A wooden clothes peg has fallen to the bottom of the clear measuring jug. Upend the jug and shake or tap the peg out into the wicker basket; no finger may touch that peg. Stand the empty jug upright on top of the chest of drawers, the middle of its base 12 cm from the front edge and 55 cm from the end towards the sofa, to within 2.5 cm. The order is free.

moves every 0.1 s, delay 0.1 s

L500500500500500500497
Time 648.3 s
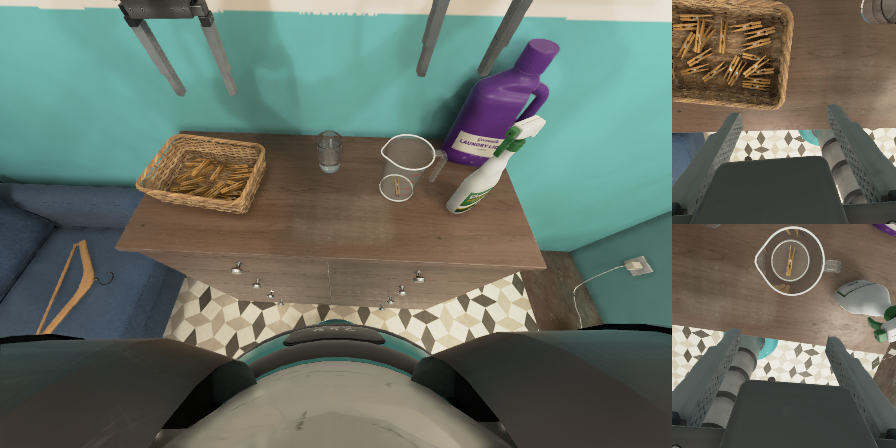C562 R539542338500600501600500502080e585494290 L440556348501600500600499502080e406505290

R501498500 L504502500501501499500
R502496500 L511504499501503498494
R505492500 L522509498503507497500
R507488500 L535515497505511495491
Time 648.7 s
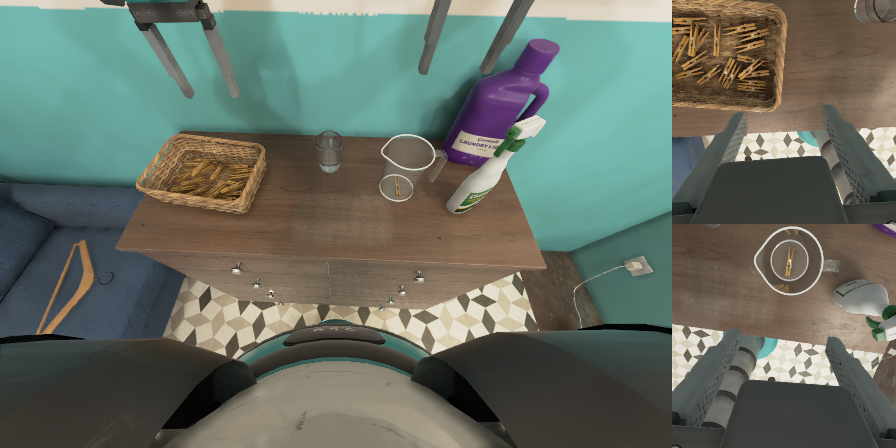C562 R540540338500600501600500502080e585493289 L445558348503600503600497497071e406506290

R509486500 L543518497506514493500
R509484500 L547519497507515492490
R510484501 L549520496508514493500e506509506
R509485501 L549520496508514493491
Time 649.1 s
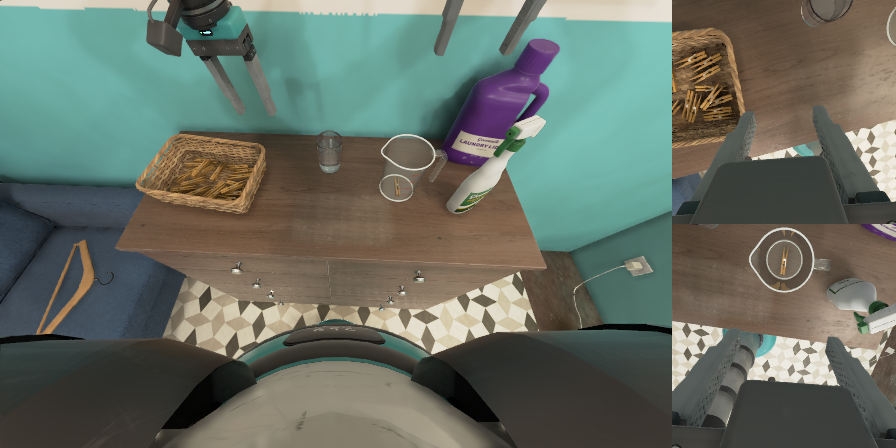C562 R544534338500600501600500502080e586491288 L465566346515598511596488475052e408511292

R508488500 L549519495509514493500
R505492500 L549519495510514492495
R503495500 L549518494510513493500
L549517493510513493500e512511509
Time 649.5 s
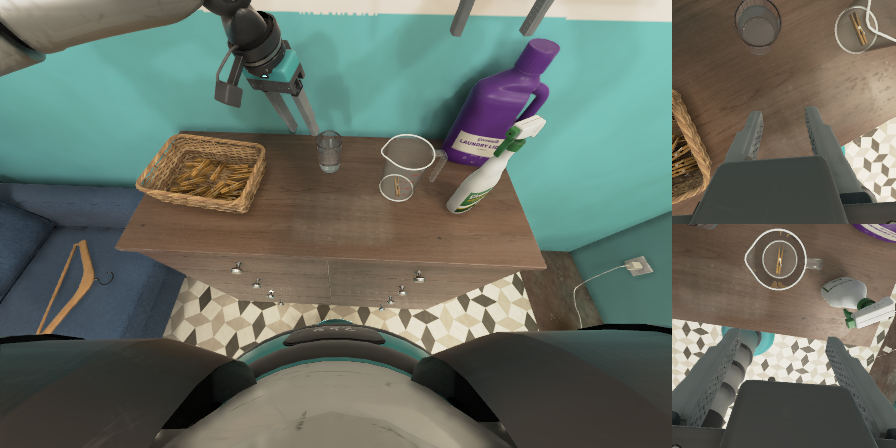C562 R546530338500600501600500502080e586490287 L484573344527594519589484456039e411516295

L549516492511513493500
L548515491512512493500
L547514490512511494500
L545513490513511494500
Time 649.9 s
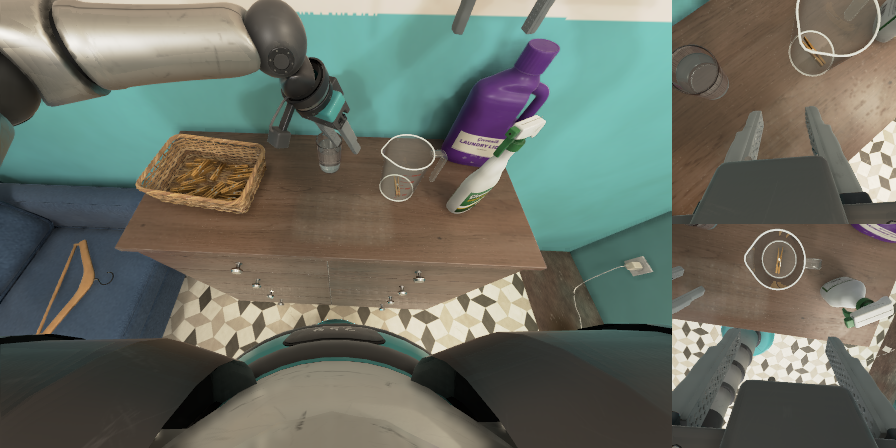C562 R546530338500600501600500502080e586490287 L508581340541586530576486436039e419523300

L543511491513511493500
L541510491514510493500
L539509491514509494500
L536507492514509494500e516519502
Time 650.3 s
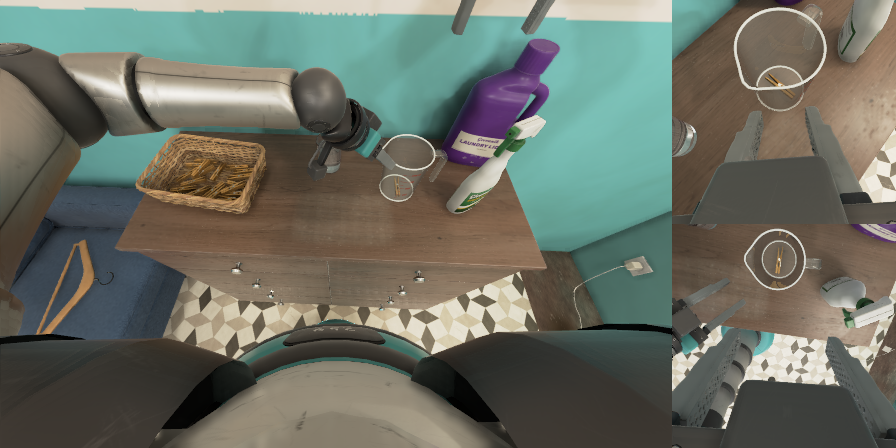C562 R546530338500600501600500502080e586490287 L524585336553576538565493424039e425530302

L530506495515508493500
L524505498515507493500
L517504499512505495500
L509502501508503496500
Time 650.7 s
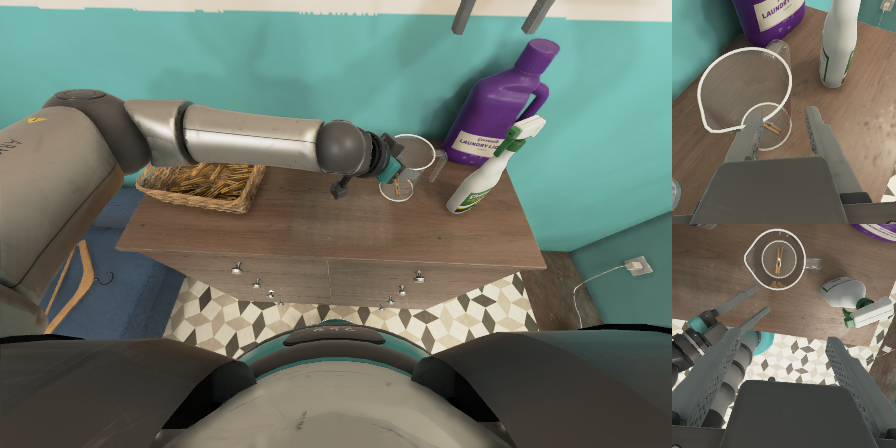C562 R546530338500600501600500502080e586490287 L537588334565560547555505417039e432542301

L504501502505502498500
hold
hold
hold
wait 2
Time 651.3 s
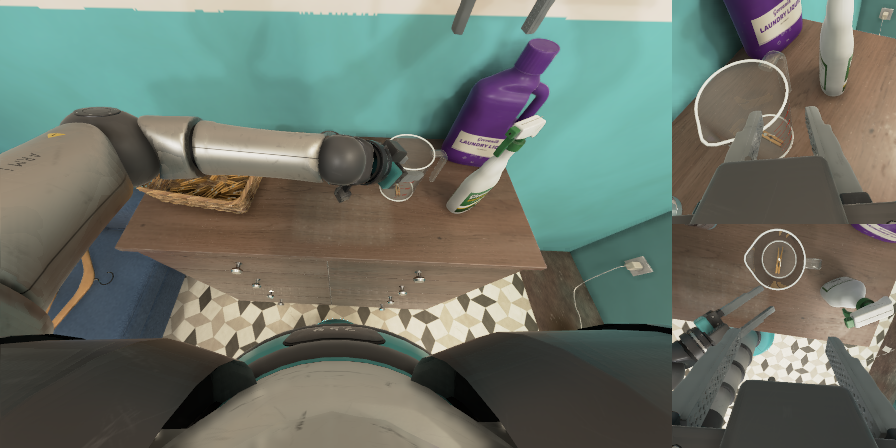C562 R546530338500600501600500502080e586490287 L538588335567557548554508416039e432544300

L499500501
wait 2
L501501501
L507506505
L514512509
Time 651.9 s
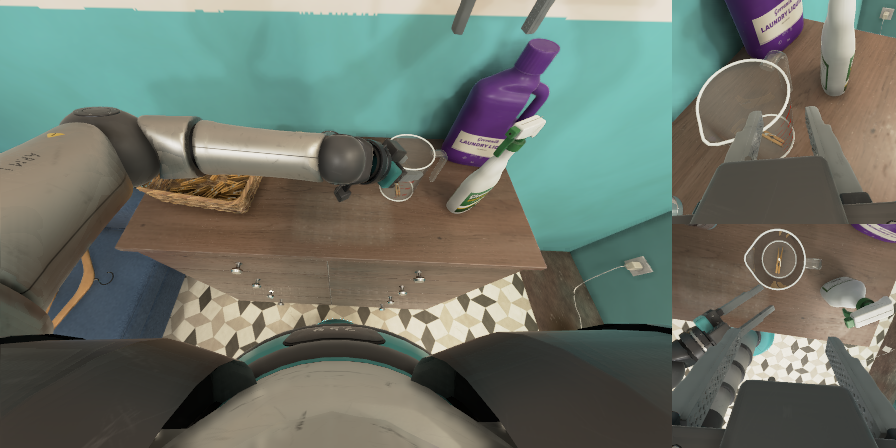C562 R546530338500600501600500502080e586490287 L539589336566557548554508416039e433545300

L523519514
L527523518
L526522517
L521518514
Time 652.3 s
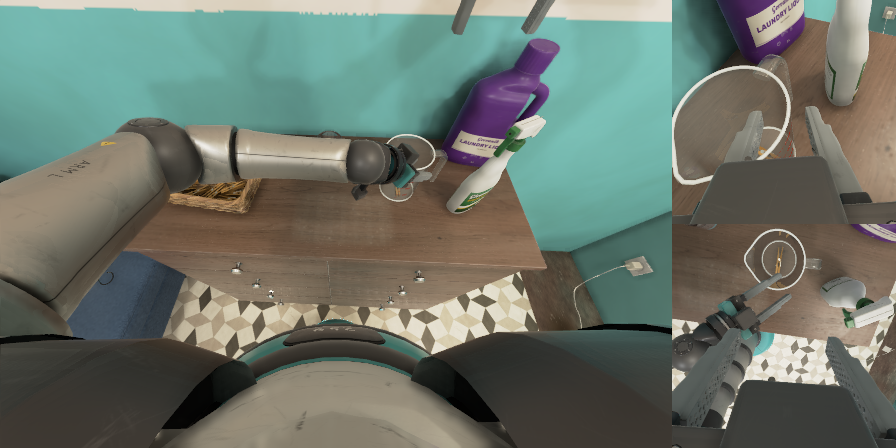C562 R546530338500600501600500502080e586490287 L548597342566557548554508416039e442548301

L514512510
L508507506
hold
hold
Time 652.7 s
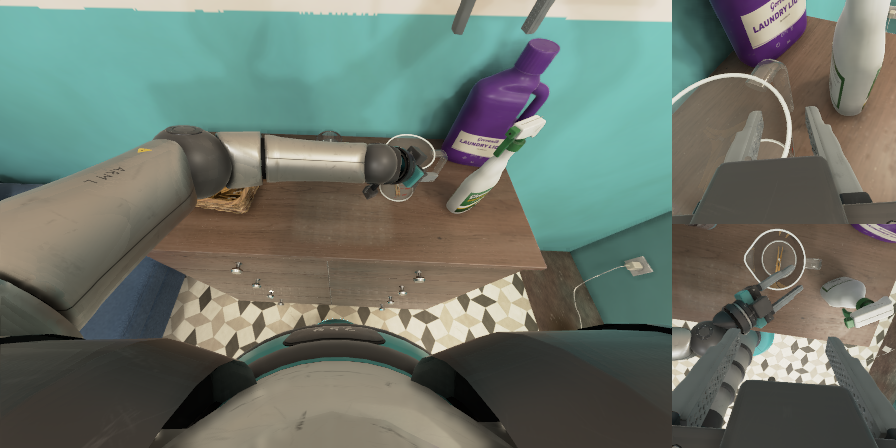C562 R546530338500600501600500502080e586490287 L554602346567557548554508416039e451550300

L500500500500500500461
hold
hold
hold
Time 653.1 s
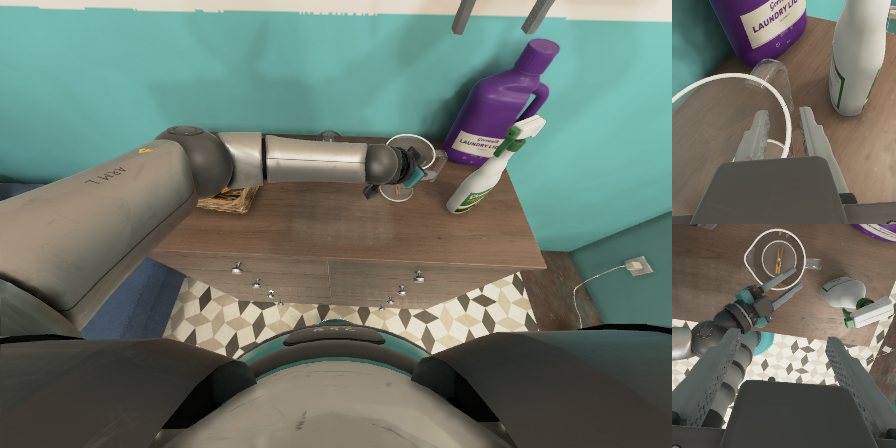C562 R546530338500600501600500502080e586490287 L554602346566557548554508416023e451550300

hold
hold
L500499500
L500495500e499493503
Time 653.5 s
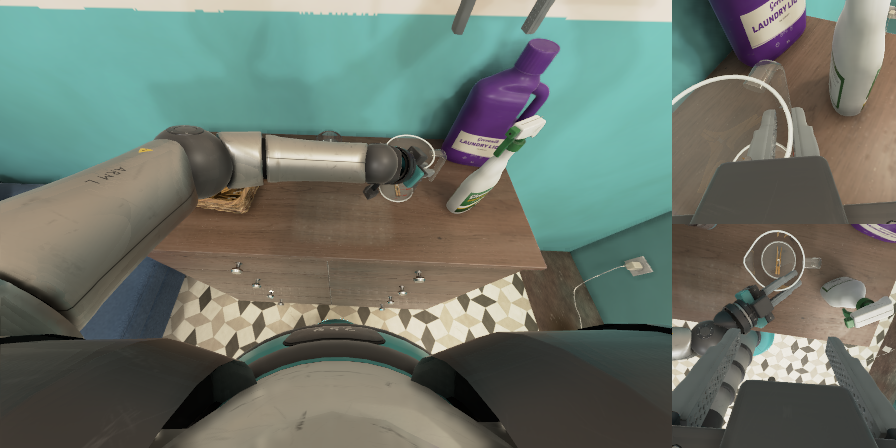C562 R546530338500600501600500502080e586490287 L554602346567557548554507416013e451550300

L500488500
L500477500
L500470501
L500471501
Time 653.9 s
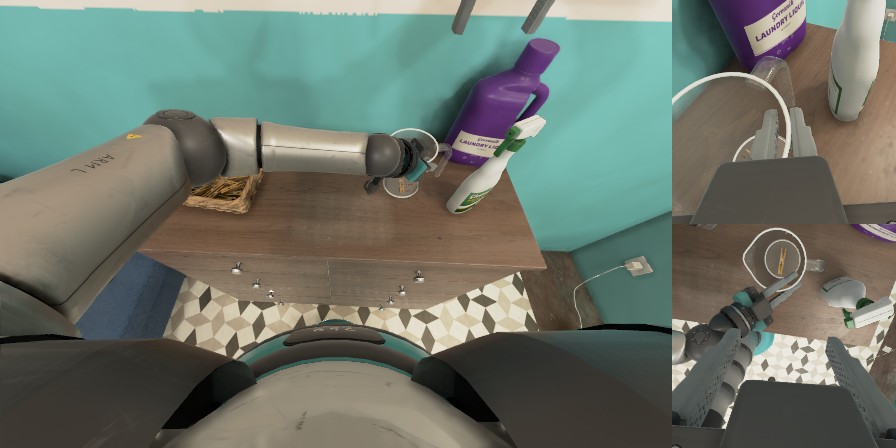C562 R546530338500600501600500502080e586490287 L554595346567557548554507416010e450546302

L500479500
L500489500
hold
hold
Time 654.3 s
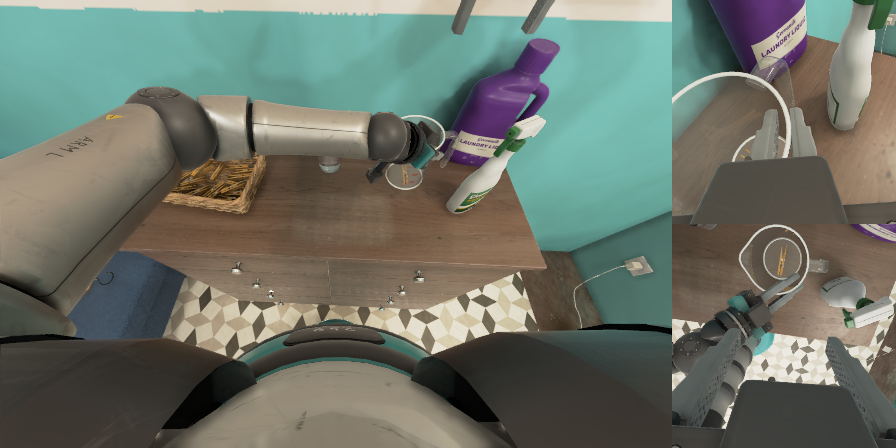C562 R546530338500600501600500502080e586490287 L554588346567557548554507416010e449541304

L499494502498499503500
L496487503495498506500
L484479501492494504500
L470476499490490500500e477478503
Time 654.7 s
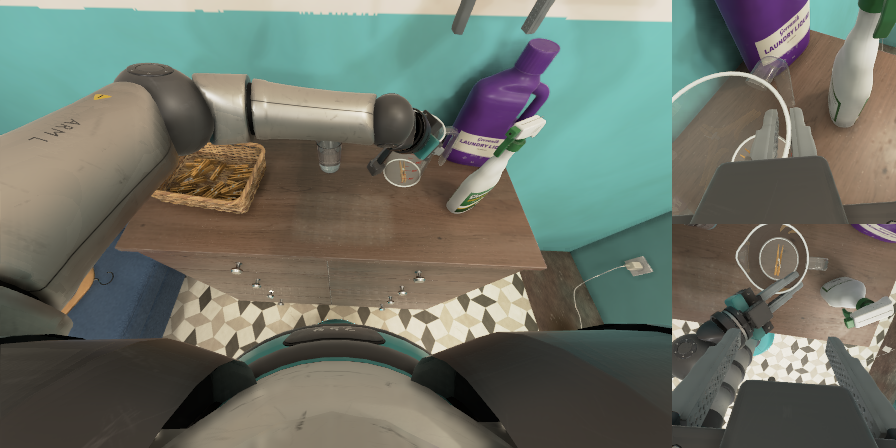C562 R546530338500600501600500502080e586490287 L552585347562563546556505417010e450536305

L463476501490487498500
L463480503490486498500
L465485504490485497500
L466487506491484496500
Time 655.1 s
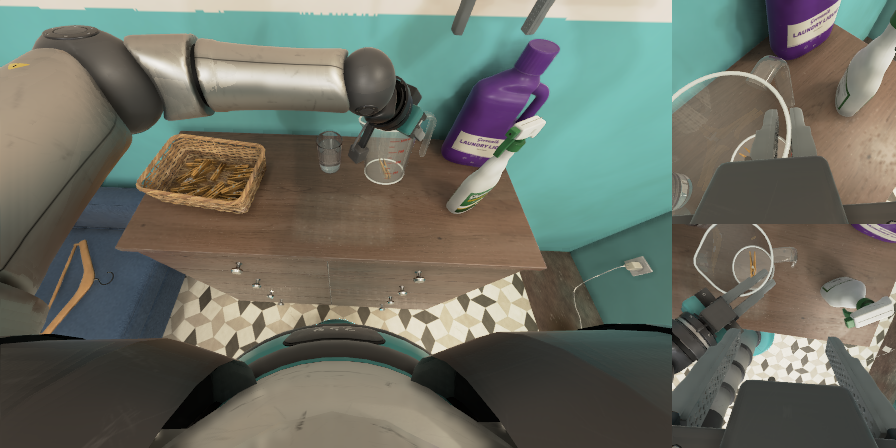C562 R546530338500600501600500502080e586490287 L535575347554570547573489432010e437528305

L466489507491484495500
L467491507491485495500e477495494
L469493508491485495500e480496494
L469494510492485494500e481499493
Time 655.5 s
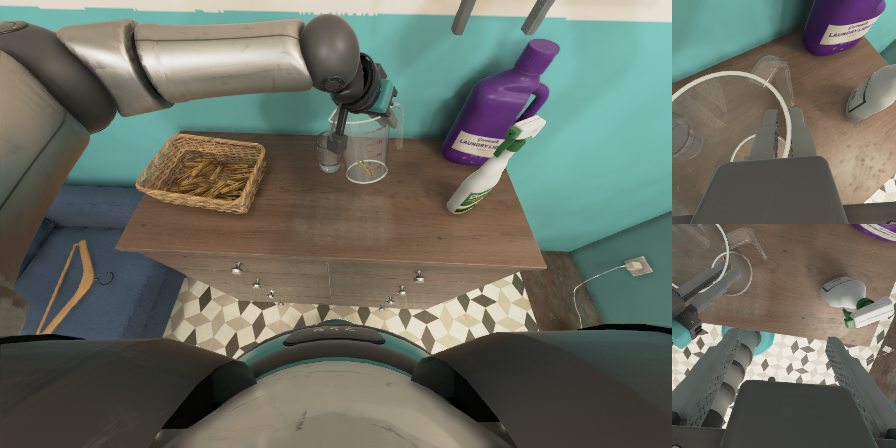C562 R546530338500600501600500502080e586490287 L523571350549572548584476451010e429527303

L468495510492485493500e478500491
L467496510492485493500e480500491
L468497511493485493500e480501490
L468498511493485492500
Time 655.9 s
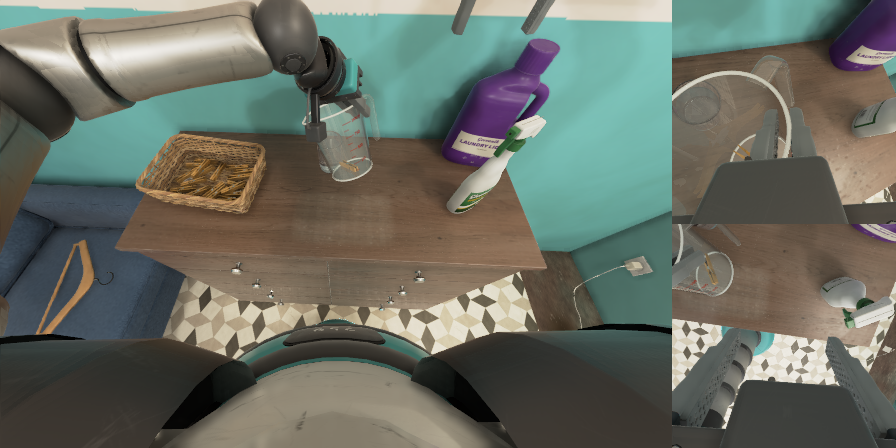C562 R546530338500600501600500502080e586490287 L507569355545574550589461478010e418527298

L467498512493485492500
L466500511493485492500
L466500512494485490500
L466501511495486490500
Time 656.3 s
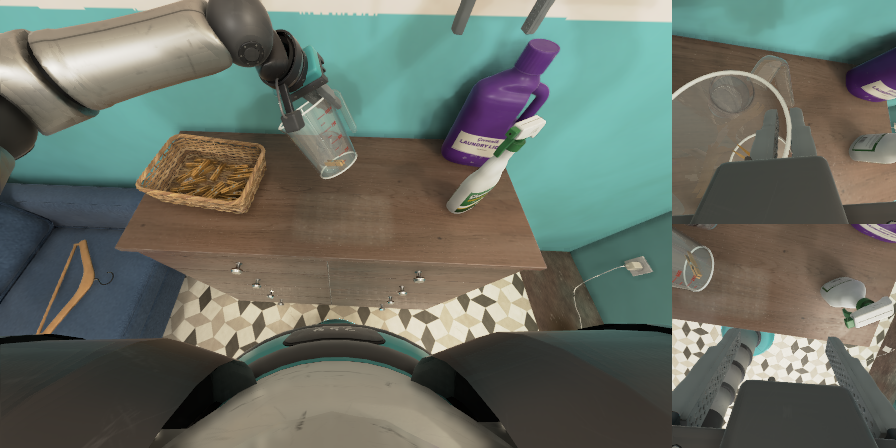C562 R546530338500600501600500502080e586490287 L492569360544573553585447503010e409529292

L464501511495486490500
L464501511495486489500
L464502510495486488500e482503482
L464504509496487488500e482501481
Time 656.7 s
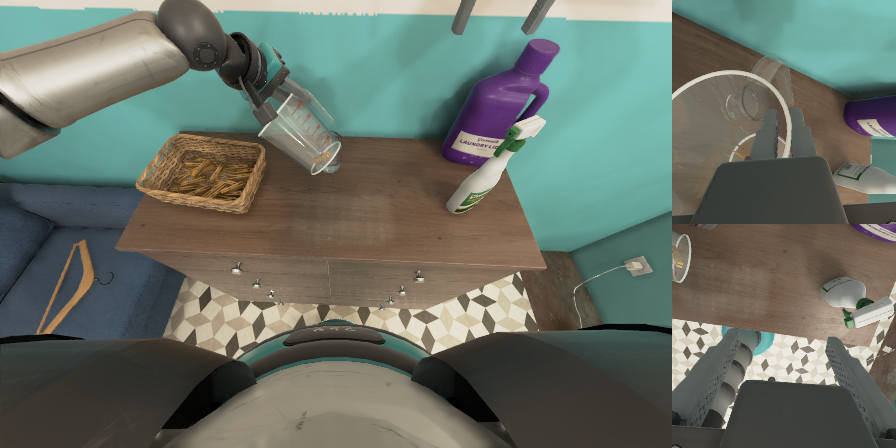C562 R546530338500600501600500502080e586490287 L478570365544570556574436521010e402531287

L464505508497487487500e482501480
L464506507497487486500
L464507506497488486500
L465507506498489486500
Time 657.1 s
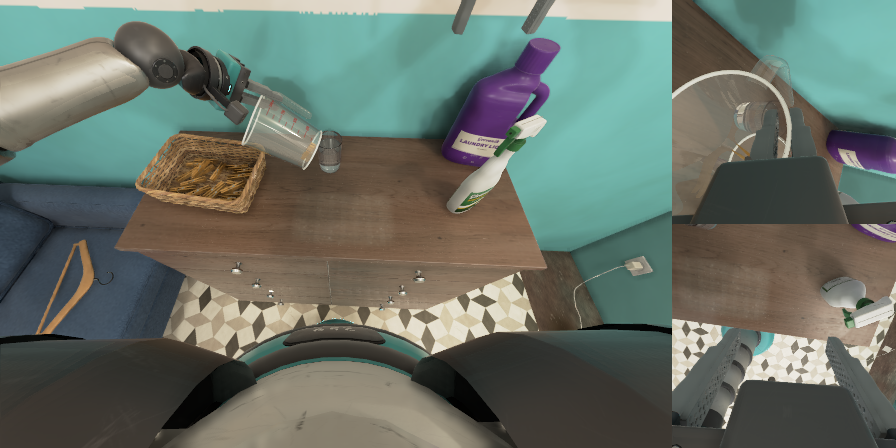C562 R546529338500600501600500502080e586490287 L461573368547562563551423539010e393533276

L466509504499490485500
L466510502500490484500
L467509501500491484500
L470509501500492483500
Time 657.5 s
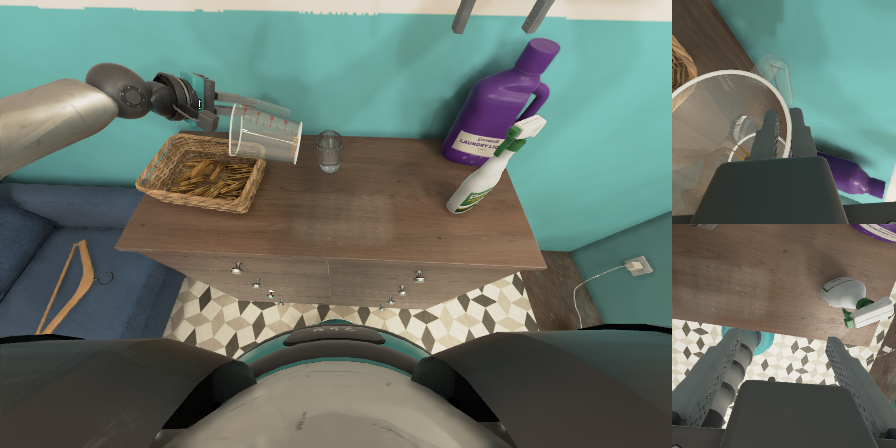C562 R546529338500600501600500502080e586490287 L446577370551551569525414545010e389536267

L473507500501494483500
L475506499501495482500
L477505499502496481500
L481504499502498481500
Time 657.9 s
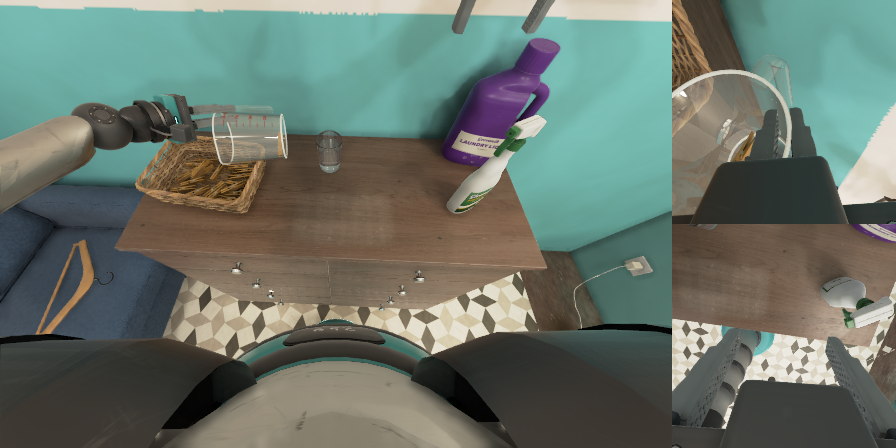C562 R546529338500600501600500502080e586490287 L435580370556538574501411545010e388541261

L484504499503499481500e514534492
L485506499503499481500e520537495
L484510498503499481500e524537499
L483511498503499481500e526533506
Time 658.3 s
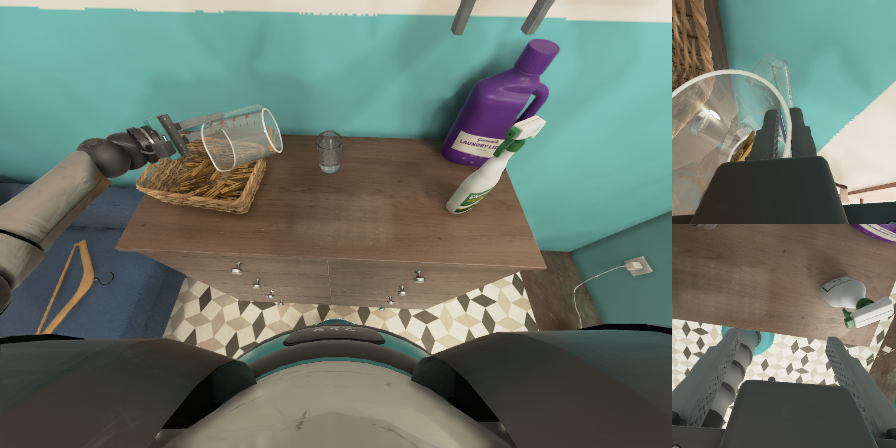C562 R546530338500600501600500502080e586490287 L427585369563516576472413541010e397560258

L483513499502500481500e529526514
L484514499502500482500e529518521
L489510500502499485500e523510522
L494504500501499489500
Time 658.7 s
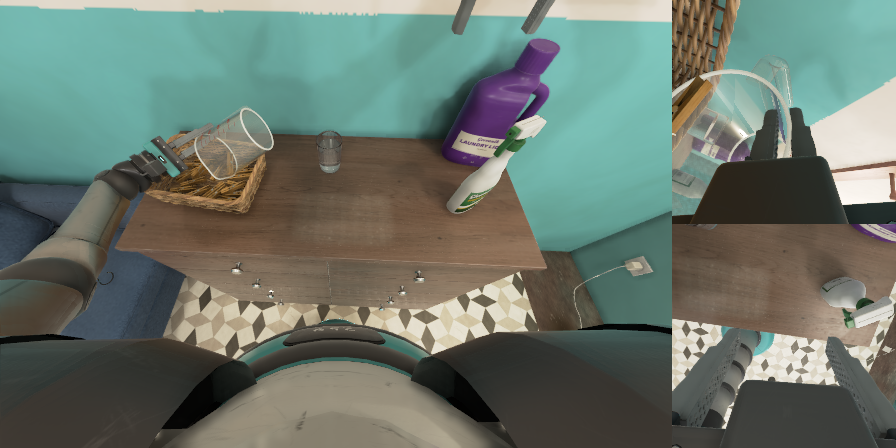C562 R546530338500600501600500502080e586490287 L420591368565498576453421538010e406568263

L504491501500500494500
L511482502500500497500
L503495500
L491511499
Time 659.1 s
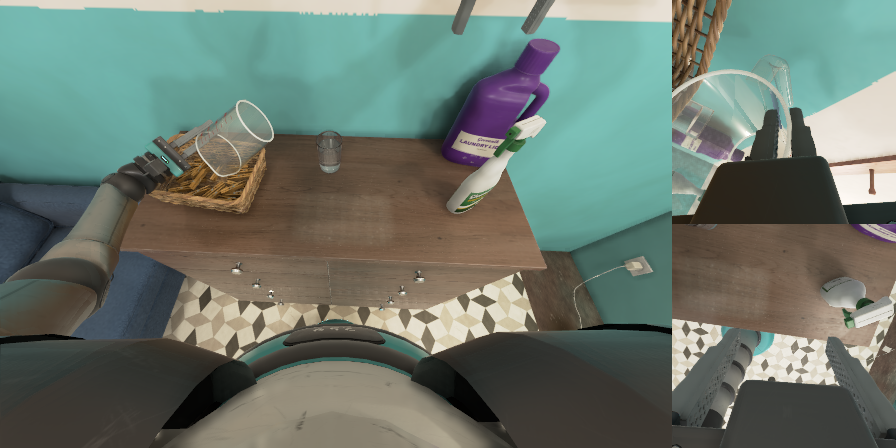C562 R546530338500600501600500502080e586490287 L421588368564493576447424537010e409570264

L498502500
L509486502
L503495499
L490513498
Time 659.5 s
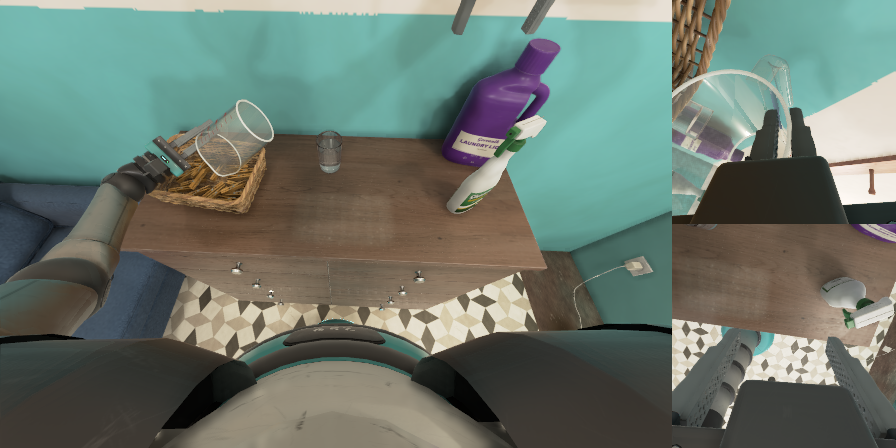C562 R546530338500600501600500502080e586490287 L422587368564493576447424537010e409570264

L490514499
hold
hold
L500499499500500499500
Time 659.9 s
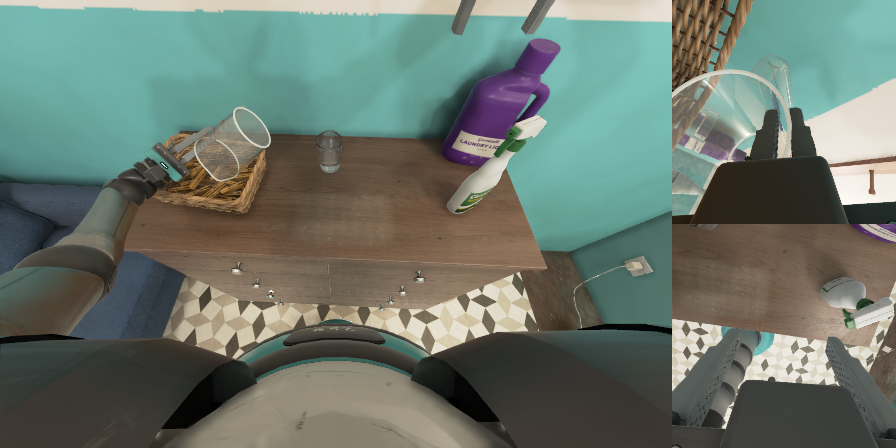C562 R546530338500600501600500502080e586490287 L419592368564493576447424537010e410569268

hold
L500499501
hold
L502497501499500502500
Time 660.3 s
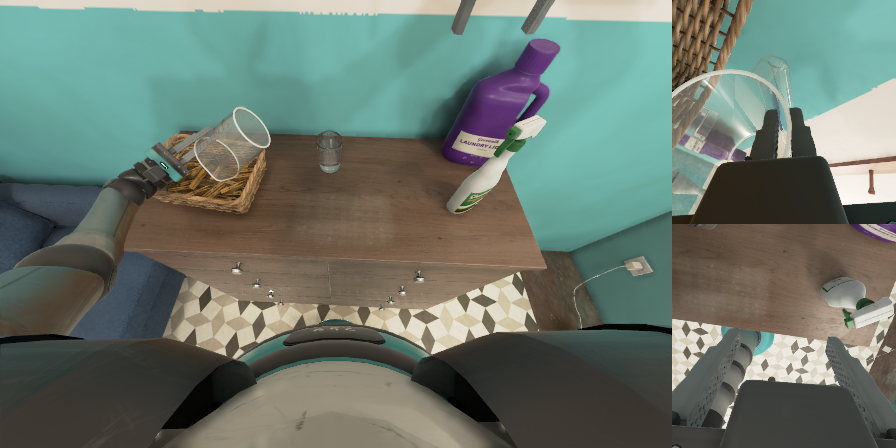C562 R546530338500600501600500502080e586490287 L419592368564492576447424537010e410568268

L505495501499500506500
L510490501498500512500
L514486501498500515500
L516483501498501517500
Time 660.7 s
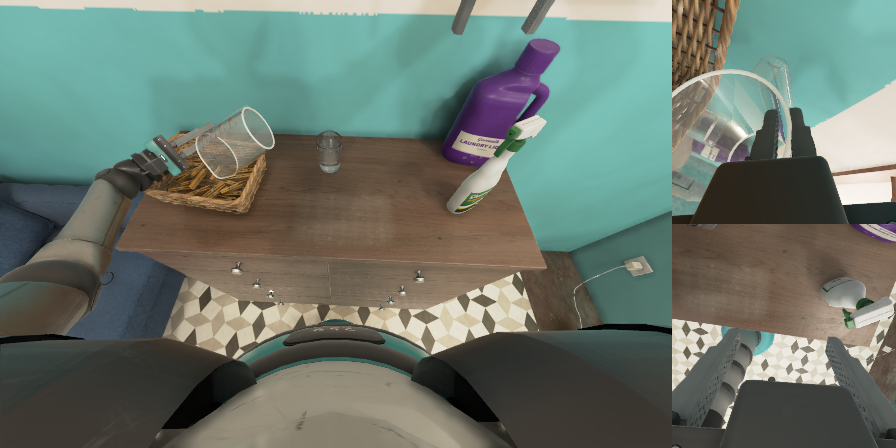C562 R546530338500600501600500502080e586490287 L422589369564504577458418539010e407569263

L517484501498501517500
L517485501498501517500e478478492
L517487501498501517500
L517489501498501517500
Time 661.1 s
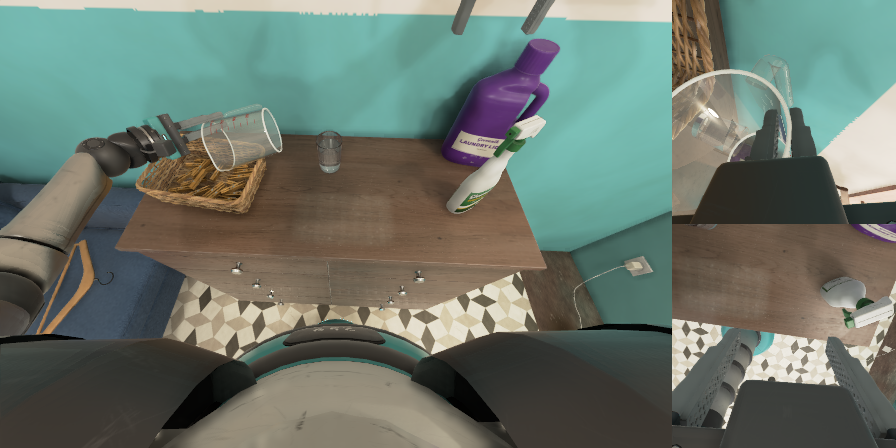C562 R546530338500600501600500502080e586490287 L429583369561524576482411543010e398562257

L518492501498501517500
L520493500498503517500
L521493499498504516500
L523491497498505516500
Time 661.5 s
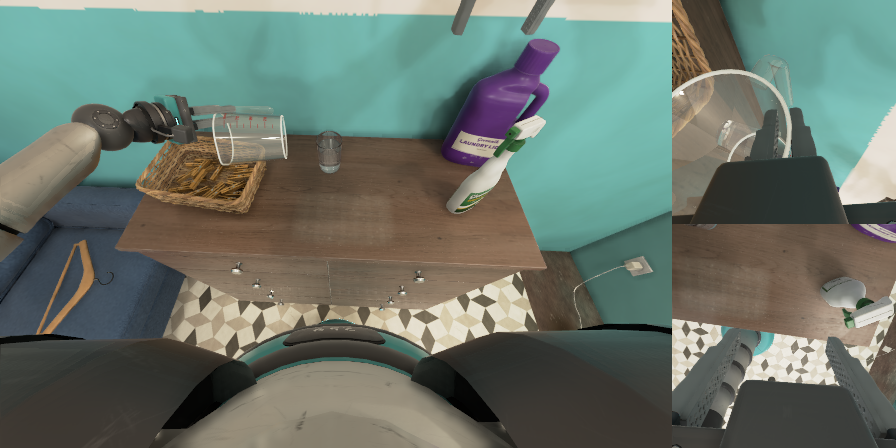C562 R546530338500600501600500502080e586490287 L438580370554542573508411545010e391551259

L525489495499506516500
L526488494499507516500
L528488492500508515500
L528488491501509515500
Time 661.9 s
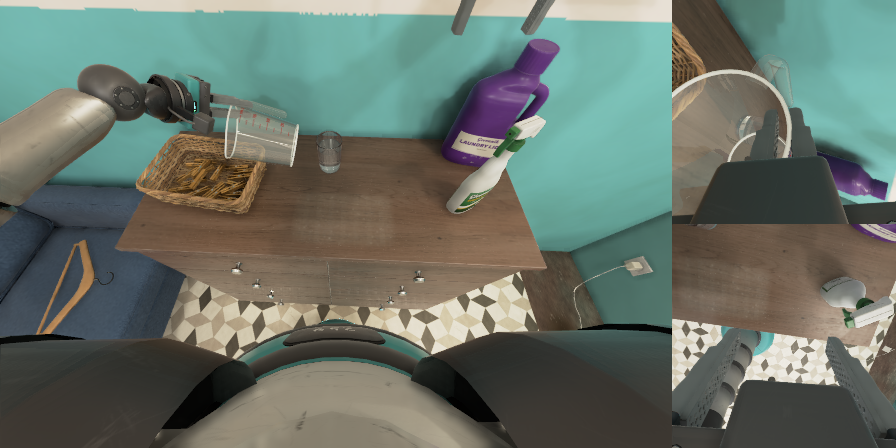C562 R546530338500600501600500502080e586490287 L449576368547557568535418544010e391545265

L528490489501510514500
L528490488501510514500
L529492486502511514500
L529493484503512514500
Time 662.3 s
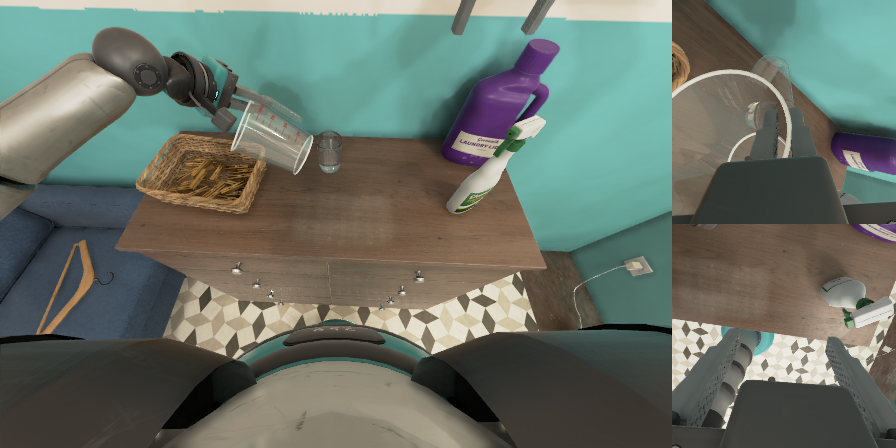C562 R546530338500600501600500502080e586490287 L461571363542566562559428536010e394543272

L528494483503512513500
L528495482503511513500
L527496482504512513500e512495516
L526498481504512513500e510495514
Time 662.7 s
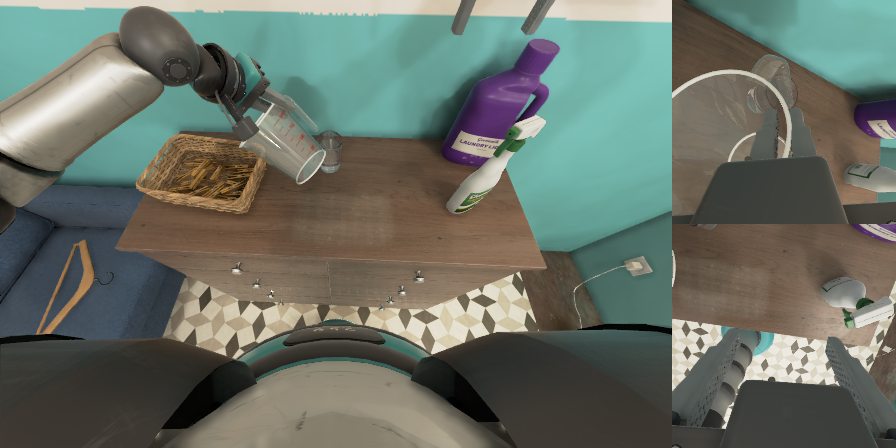C562 R546530338500600501600500502080e586490287 L473570355538572559578441520010e398543278

L525499480505512512500
L525500479506513512500
L525501479506513512500
L524503479506512512500
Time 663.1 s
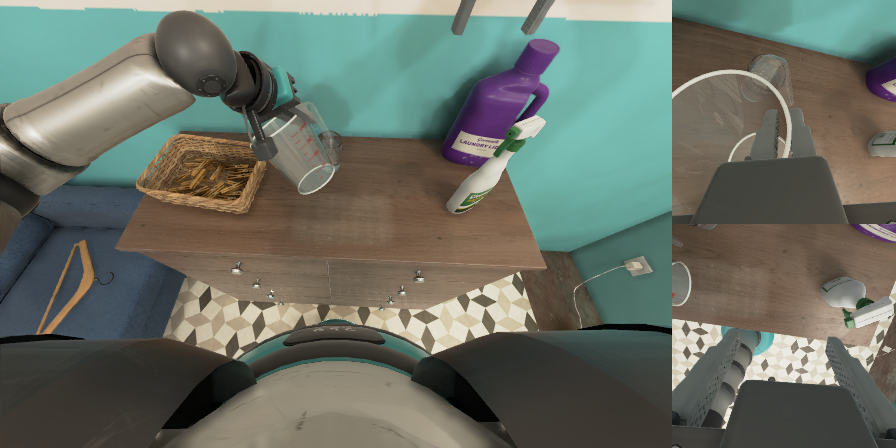C562 R546530338500600501600500502080e586490287 L486570345535574558591459497010e405542285

L523505479507512511500
L522507480508512511500
L521510480509512511500
L521514481509512511500
